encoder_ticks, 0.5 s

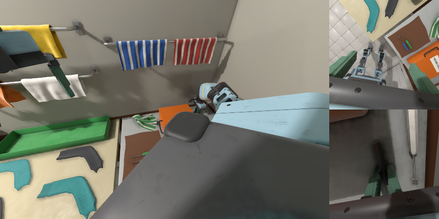R joints 74 71 -114 28 139 -53 -108, 295 -805 794, 7 -6 -100, 78 -61 10, 15. L joints 128 -3 -73 67 -74 112 -104, 427 -61 1279, 0 0 -100, 0 -100 0, 110. Torso joints 484. Base. Head -54 40. Camera 106 -69 1417, 45 -62 -64, -81 -58 0
2885,2854,751,2366,3631,1446,823,15,3506,2013,1216,2805,1207,3326,869,110,484,0,0,2048,1430,2505

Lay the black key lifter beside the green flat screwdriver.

3069,2987,734,2575,3412,1426,957,0,3506,2013,1216,2806,1207,3326,869,110,485,0,0,2048,1430,2505
